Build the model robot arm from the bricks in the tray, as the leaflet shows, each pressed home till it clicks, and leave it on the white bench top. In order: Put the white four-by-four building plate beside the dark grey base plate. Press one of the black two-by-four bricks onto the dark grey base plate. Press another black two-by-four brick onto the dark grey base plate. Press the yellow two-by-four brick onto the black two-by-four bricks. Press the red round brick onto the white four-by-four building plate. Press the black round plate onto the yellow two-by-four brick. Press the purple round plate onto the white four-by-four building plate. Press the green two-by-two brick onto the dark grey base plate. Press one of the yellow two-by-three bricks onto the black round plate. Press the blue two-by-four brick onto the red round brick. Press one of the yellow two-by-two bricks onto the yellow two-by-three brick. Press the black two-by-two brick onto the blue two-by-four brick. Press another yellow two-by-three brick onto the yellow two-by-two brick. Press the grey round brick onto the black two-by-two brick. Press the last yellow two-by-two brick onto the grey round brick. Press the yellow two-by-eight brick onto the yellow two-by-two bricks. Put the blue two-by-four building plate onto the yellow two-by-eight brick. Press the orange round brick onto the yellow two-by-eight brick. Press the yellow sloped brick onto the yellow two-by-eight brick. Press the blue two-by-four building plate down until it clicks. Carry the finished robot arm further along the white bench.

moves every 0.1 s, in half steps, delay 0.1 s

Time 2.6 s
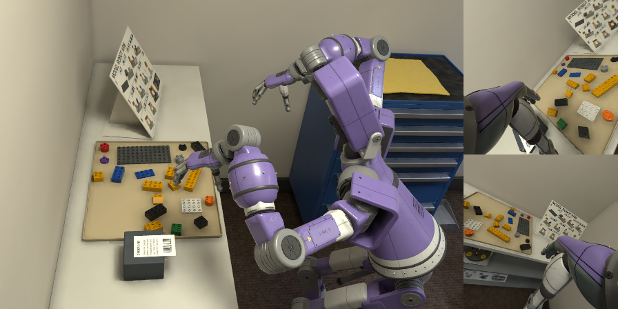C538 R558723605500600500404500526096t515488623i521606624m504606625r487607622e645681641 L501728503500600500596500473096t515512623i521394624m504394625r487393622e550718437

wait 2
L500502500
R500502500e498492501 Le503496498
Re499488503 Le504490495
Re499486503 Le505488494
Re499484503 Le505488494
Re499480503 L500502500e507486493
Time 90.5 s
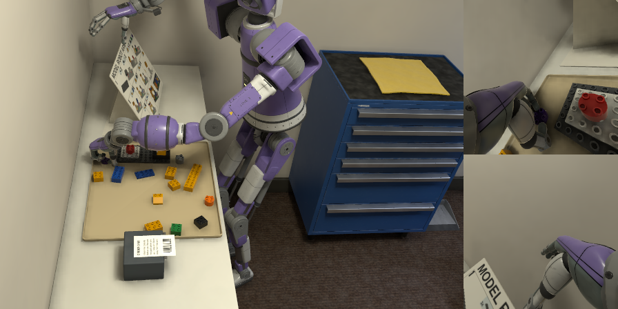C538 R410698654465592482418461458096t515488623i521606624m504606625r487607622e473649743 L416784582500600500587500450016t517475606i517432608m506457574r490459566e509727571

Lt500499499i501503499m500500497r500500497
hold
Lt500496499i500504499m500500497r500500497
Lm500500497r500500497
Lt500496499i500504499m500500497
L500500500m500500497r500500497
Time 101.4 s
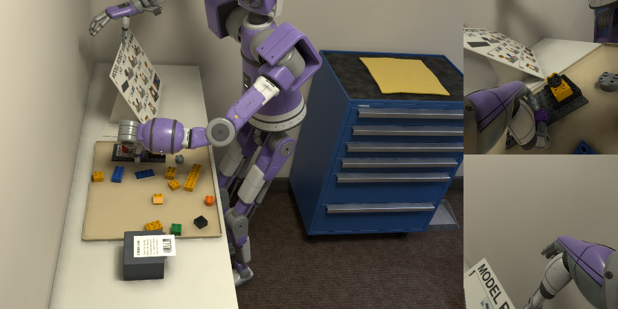C538 R411698654465592482418461458096t515488623i521606624m504606625r487607622e473649743 L445781590504600503511503401015t517474606i518433607m506456565r489458557e514728564

L502524499t502481492i504520490m500499498
L502528499
Li504520491
hold
L503514498
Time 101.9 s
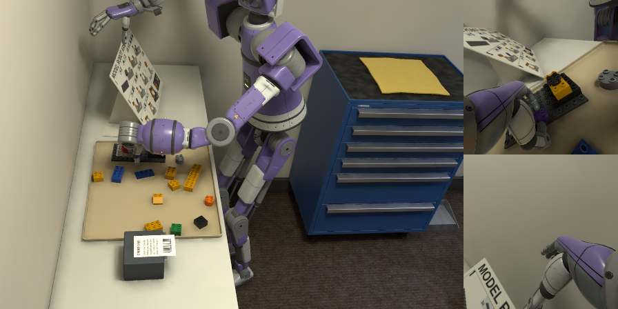C538 R411698654465592482418461458096t515488623i521606624m504606625r487607622e473649743 L444782590503600504511503401015t517474605i518432607m506455563r489458555e514728565

L504508499
L504506499498502497500
hold
hold
hold
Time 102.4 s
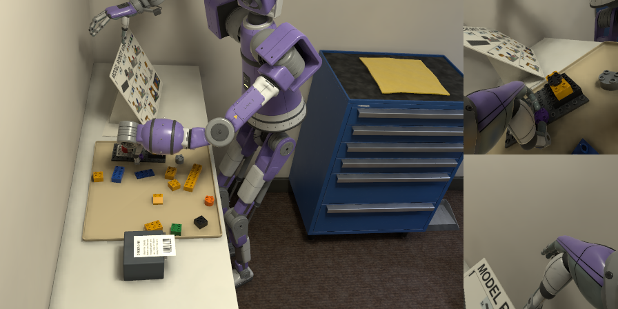C538 R411698654465592482418461458096t515488623i521606624m504606625r487607622e473649743 L444782589504600503511503401015t518473606i519432608m506455563r489457555e514728565

Lt501486495i501516493r500499501
Lt500495498i500506498r500500501
Lt500501500i501500500r500501500
L502506499t501502500i501499500r500501500
Lt500503500i500498500
Lt500503500i500497500r500499500
Li500497501
Li500497501
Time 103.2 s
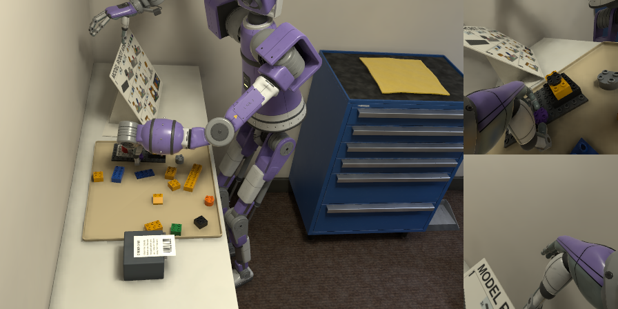C538 R410698654465592482418461458096t515488623i521606624m504606625r487607622e473649743 L445782589504600503511502401019t518476606i519430607m506455563r489458555e513728565

Lt500501500i500497501
Li500497501
L501502502i500497501
L501498502i500497502e500494493
L501490502i500497502
L500476500
L500462500i499500499m500501504r500501504
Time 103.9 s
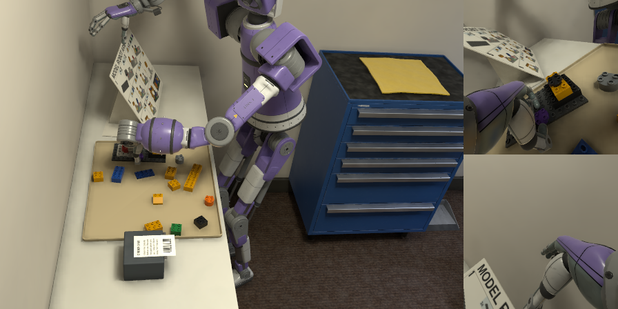C538 R410698654465592482418461458096t515488623i521606624m504606625r487607622e473649743 L445780589505600503510502401022t518477606i519426609m506455563r489457555e514727564

L500444500t499501500i498502499m500502507r500501505
L500432500m500502508r500501505
L502444499m500500506r500501506
L502464499m500500504r501501505
L500480500r501501505
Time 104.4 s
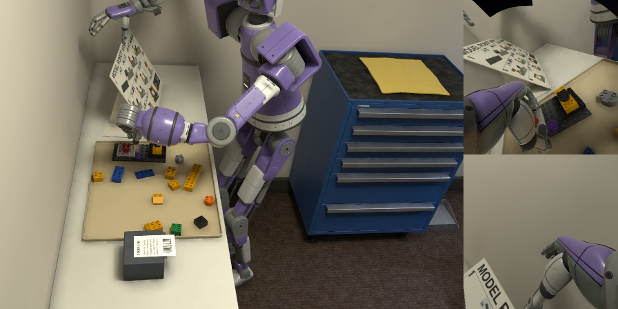C538 R410698654465592482418461458096t515488623i521606624m504606625r487607622e473649743 L445766589504600503510502401021t517478606i517428608m506457572r489459562e514724560

Lm500500502
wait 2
Lt500500502i500499502m500500501
Lt501505509i500492510m499499511
Lt501516516i501480516m499487533
Lt501527515i504473513m499456547
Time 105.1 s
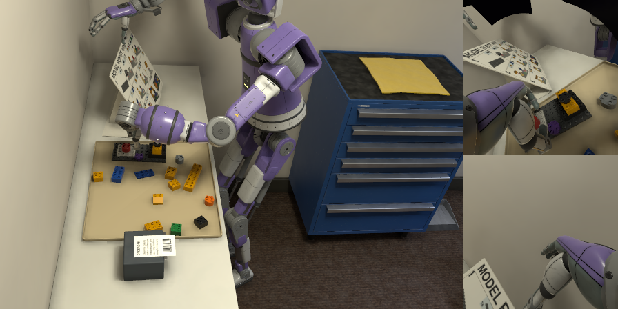C538 R410698654465592482418461458096t515488623i521606624m504606625r487607622e473649743 L445764589505600503510502401023t517479609i517426612m506457577r490460566e514723559

Lt498528508i506477506m501442538
Lt499518502i503490501m501457518
Lt498507500i504495500m501477502
Lt499503499m501489499
Lm500492500
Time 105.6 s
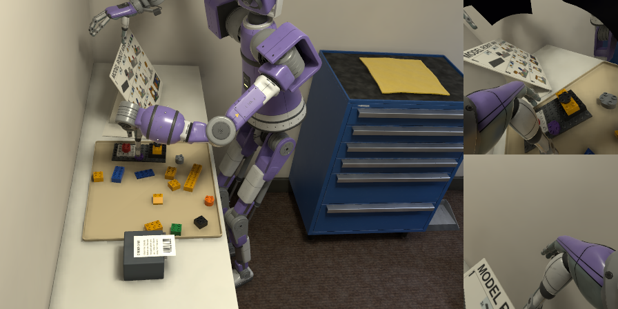C538 R410698654465592482418461458096t515488623i521606624m504606625r487607622e473649743 L445764589505600503510502401096t516511623i522397625m506401625r490460566e514723559

hold
L504500492500496500500t499492501i500509501m500509500
L512502475500486500500t500486501i500514501m500512500
L522502454500476500500t500484501i500514501m500512500
L531502435497468499500t500487500i500511500m500511500
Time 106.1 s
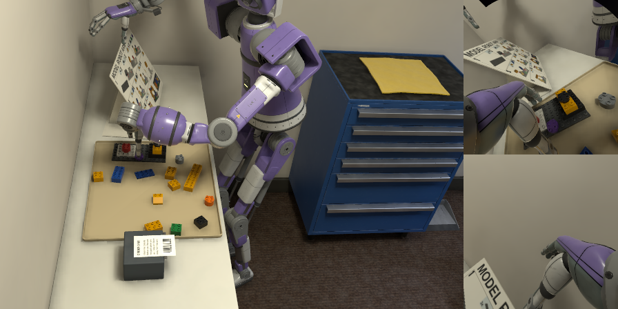C538 R410698654465592482418461458096t515488623i521606624m504606625r487607622e473649743 L446764587505600503515502401087t515505624i524403626m506401625r490460566e516724558

L535504428497466499500t500487500i500511500m500512500
L535504428498464501500t500485500i500511500m500512500
L536504425498462501500i500511500m500512500
L537504426497464499500t500496500i500505500m500507500
L537504426497464499500t500498500i500505500m500505500
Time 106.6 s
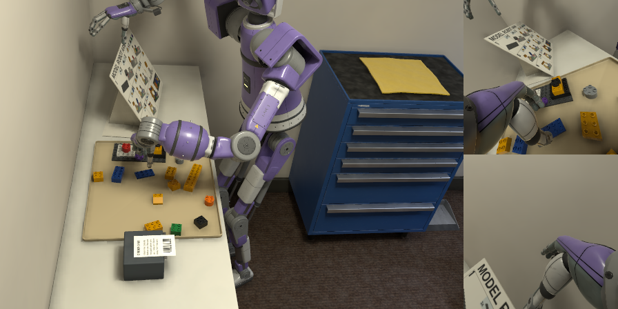C538 R410698654465592482418461458096t515488623i521606624m504606625r487607622e473649743 L455765568503600502547501412048t515483624i524421626m506419625r490460566e534728547

L535504428498462501500m500501500
L536504425498462501500t500491499i499506499m500505499r500500499
L534504426498464501500t500499500i500501500m500501500r499500500
L535504428498464501500t500493499i499504499m500505499r500500499
L536504425499462498500t500503500i500498500m500500501r500500501
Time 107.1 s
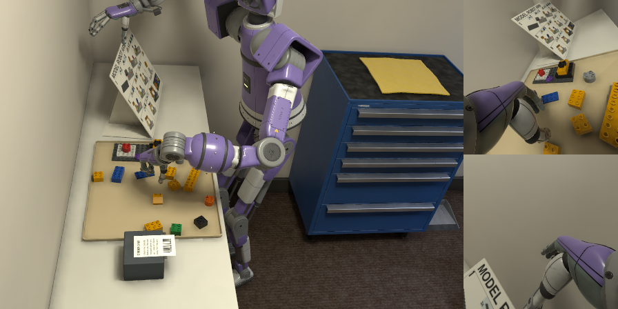C538 R410698654465592482418461458096t515488623i521606624m504606625r487607622e473649743 L466766547502600501575500434036t515477624i523428625m506426625r490460565e552727540

L536504425499462498500
L536504425498464501500
L537504426498464501500m500499500
L537502426498462501500
L536502425498462501500
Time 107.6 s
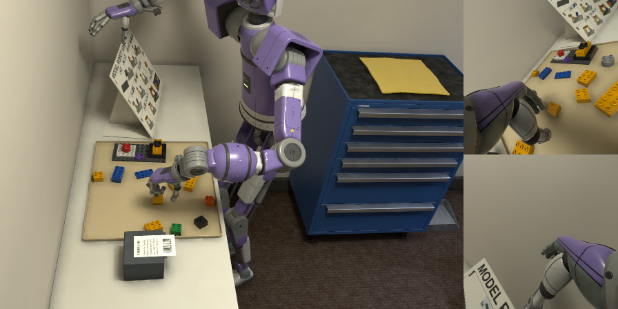C538 R410698654465592482418461458096t515488623i521606624m504606625r487607622e473649743 L476767527501600501593499464039t515480624i523426625m506426626r490460566e566724537

L534504426498464501500
L532506433498466501500
L526510449498474501500
L516512467498484501500
L509514484499490498500
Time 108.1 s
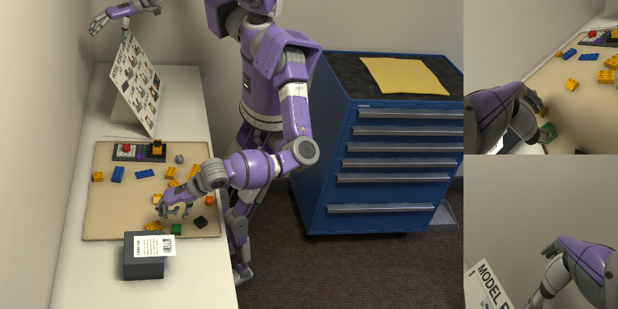C538 R410698654465592482418461458096t515488623i521606624m504606625r487607622e473649743 L485768508500600501600500495040t515480624i523426625m506425626r490460566e575722536

L504512492
L501506497
L500502500
hold
hold
hold
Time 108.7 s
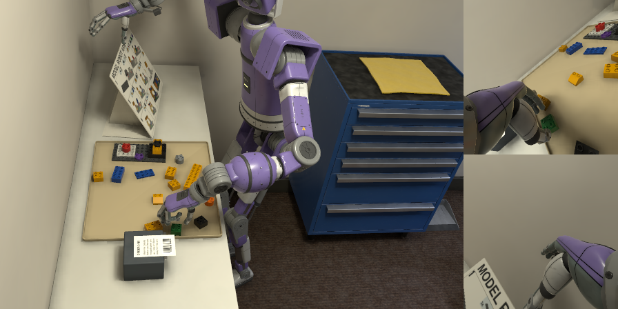C538 R410698654465592482418461458096t515488623i521606624m504606625r487607622e473649743 L486771506500600500600500500040t515480624i523426625m506425626r490460566e575722537

L503504498
L505510497
L503522498
L502534499
L501530502
L501518502
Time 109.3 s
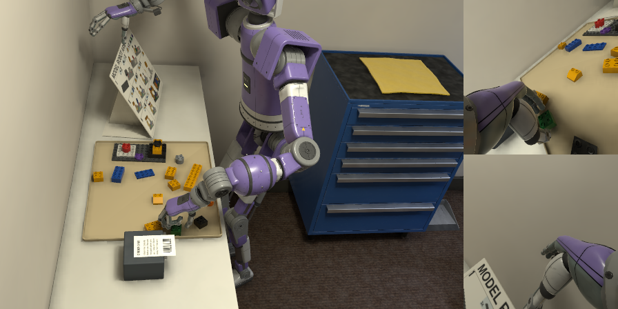C538 R410698654465592482418461458096t515488623i521606624m504606625r487607622e473649743 L487775505500600500600500500040t515480624i523426625m506425626r490460566e575724538

L500508500498500501500
hold
hold
Lt500498500i500502500m500503499
Lt500496500i500504500m500506499
Li500504500m500505500
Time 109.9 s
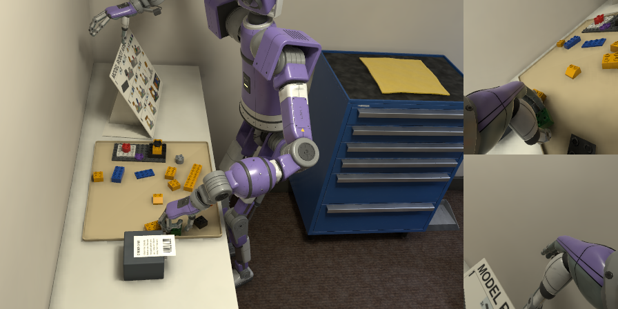C538 R410698654465592482418461458096t515488623i521606624m504606625r487607622e473649743 L487778506500600500600500500039t515480624i523426625m506426625r490460566e575725539

Lt500496500i500504500m500504500
Lt500497500i500504500m500504500
Li500504500m500505500
Lt500501500i500499500m500499500
Lt500495499i500501499m500501499r500500499
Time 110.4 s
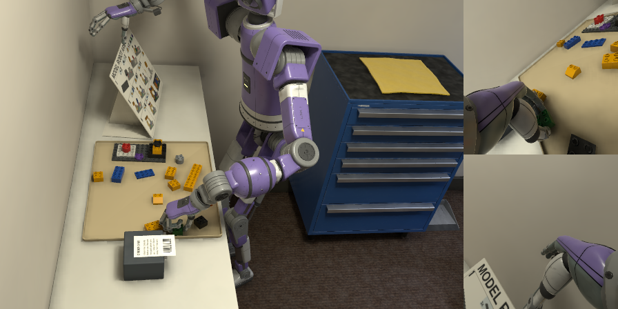C538 R410698654465592482418461458096t515488623i521606624m504606625r487607622e473649743 L487778506500600500600500500029t515476624i524432625m506433625r490460566e575725539

Lt501489498i500503499m500503498r500500497
Lt501486497i499507499m500506498
Lm500506498r500500497
Li499508498m500507498r500500497
Lt501488497m500507498
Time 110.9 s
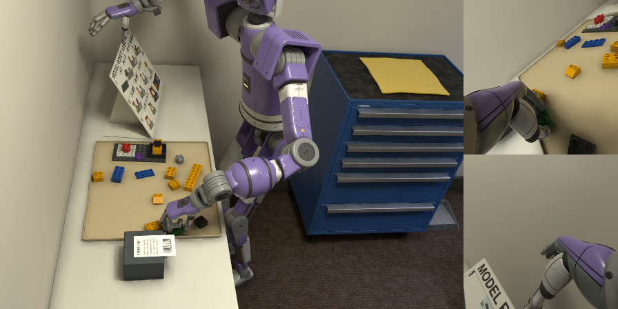C538 R410698654465592482418461458096t515488623i521606624m504606625r487607622e473649743 L487778506500600500600500500027t515474624i523432625m506432625r490460563e575725539

Lr500500497
Lt501487497i499506499r500500497
L498498501
L495484511500506500500r500499497
L491470526500512500500
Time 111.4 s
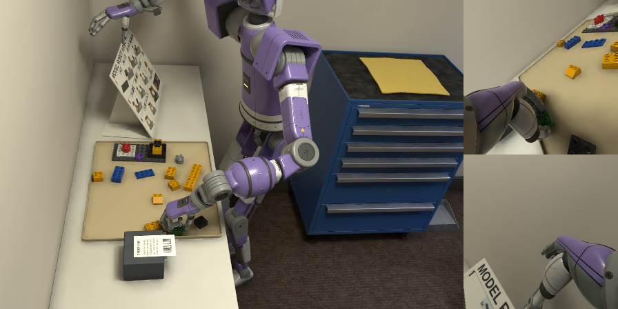C538 R410698654465592482418461458096t515488623i521606624m504606625r487607622e473649743 L487777506500600500600500499027t515475624i523432625m507433625r490460558e575724538

L480470550500522500500
L470480573502532499500r500499499
L465486584500536500500
L467488583500536500500
L465488584503538501500
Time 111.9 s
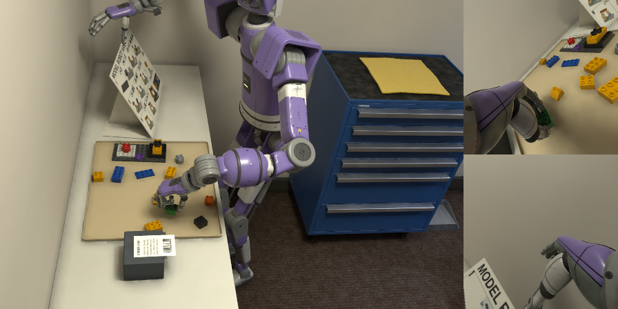C538 R410698654465592482418461458096t515488623i521606624m504606625r487607622e473649743 L480771523500600499596500473027t515475624i523432625m507433625r490458556e572724538

L465490584502538499500
L466494586500536500500
L466496586500536500500
L465498584502536499500
L465496584503538501500
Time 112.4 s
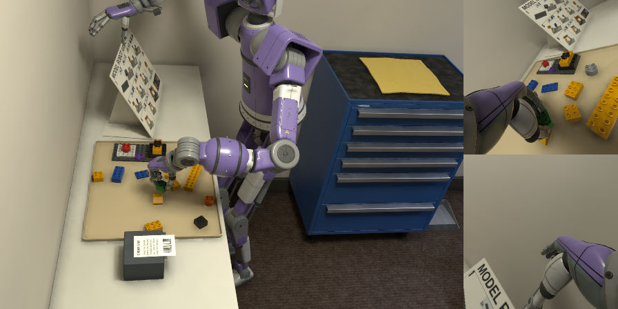C538 R410698654465592482418461458096t515488623i521606624m504606625r487607622e473649743 L470769546500600499581499441027t515475624i523432625m507433625r490458556e561728540

L465496584501538502500
L465498584500538500500
L467498583500536500500
L465496584500536500500
L465498584500536500500
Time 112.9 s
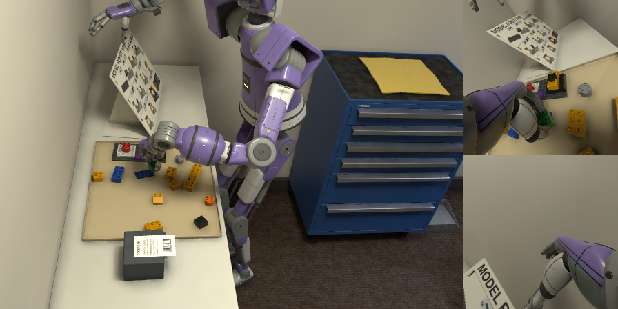C538 R410698654465592482418461458096t515488623i521606624m504606625r487607622e473649743 L460768570500600500555500416027t515475624i523432625m507433625r490458556e545731545

L467498583500536500500
L466498586502538499500
L467498583500536500500
L467504583500536500500
L469510582500536500500
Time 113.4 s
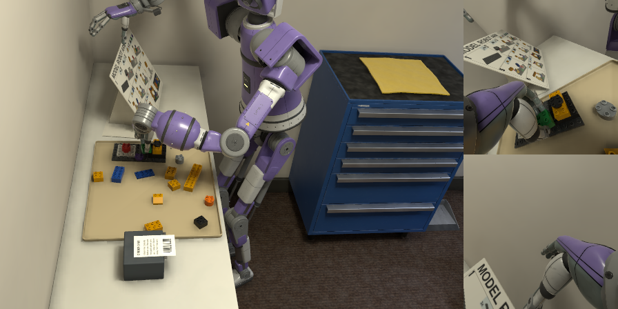C538 R410698654465592482418461458096t515488623i521606624m504606625r487607622e473649743 L451768593500600500522500402027t515475624i523432625m507433625r490458556e525731555

L475518563501526502500
L484524540501516502500
L490522521500510500500
L496514508
L499510503
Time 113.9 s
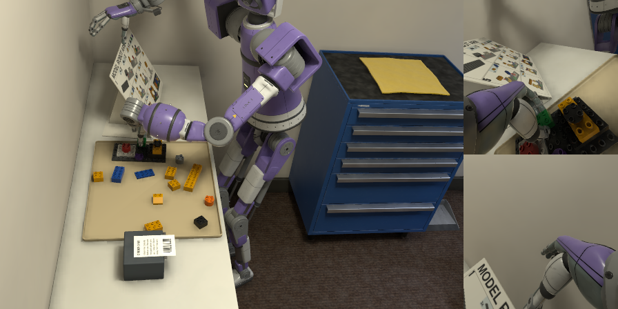C538 R410698654465592482418461458096t515488623i521606624m504606625r487607622e473649743 L445773606500600500503500400027t515475624i523432625m507433625r490458556e513729566

hold
hold
hold
L496502501
L494504502
L496506501
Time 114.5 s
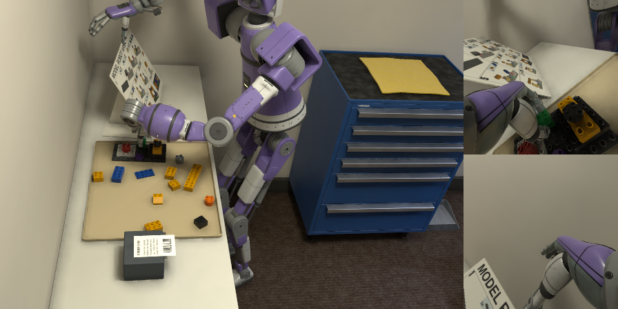C538 R410698654465592482418461458096t515488623i521606624m504606625r487607622e473649743 L445774606500600500503500400027t515475624i523432625m507433625r490458556e513729567

L497506499
L498504501
L498504501
hold
Li500506498m499505499r499499500
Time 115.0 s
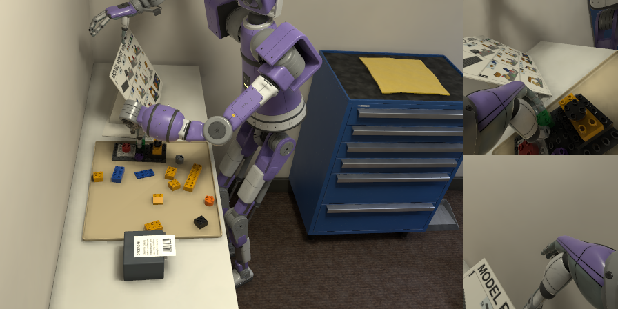C538 R410698654465592482418461458096t515488623i521606624m504606625r487607622e473649743 L444775606500600500503500400027t515475624i523432625m507433625r490458556e513729568

hold
hold
L500510500t502478493i499511497m500510497
L500516500t503467487i498516495m500515494
L502520499
L503522501t503467487i498517495m499516494
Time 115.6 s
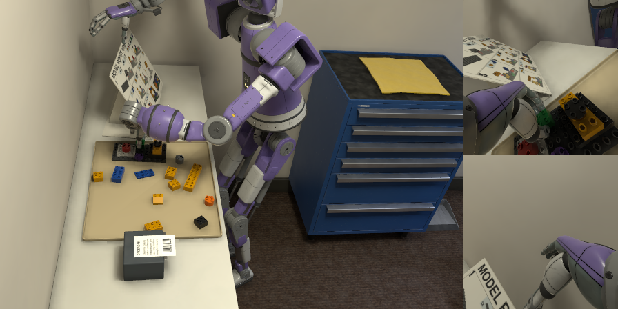C538 R411698654465592482418461458096t515488623i521606624m504606625r487607622e473649743 L444776606500600500503500400025t515474624i524433625m507433625r489457556e512729568

hold
Lm499516494
L500510500
L502502499
L502502499
L500502500500502500500
